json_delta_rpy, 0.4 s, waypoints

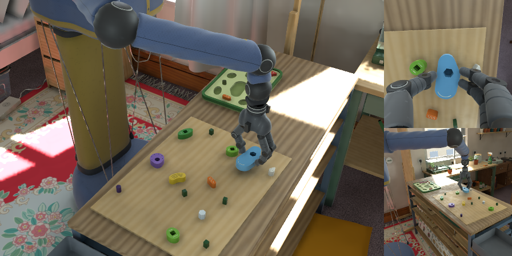R 853 -206 62, 0 1 -100, 100 -3 0, 48, tips 0 -36 176, 15 34 178, -15 35 178. Base. Camera 1455 -1329 1185, -47 62 -63, 79 61 1

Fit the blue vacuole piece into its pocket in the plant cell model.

{"arm": {"position": {"x": -40.1, "y": 48.4, "z": 19.9}, "rotation": {"roll": -0.3, "pitch": 0.0, "yaw": 24.2}, "grip": 0.22, "thumb": {"thumb_x": 0.0, "thumb_y": 8.6, "thumb_z": -1.9}, "index": {"index_x": 0.0, "index_y": -6.5, "index_z": -1.1}, "middle": {"middle_x": 0.0, "middle_y": -6.5, "middle_z": -1.1}}}
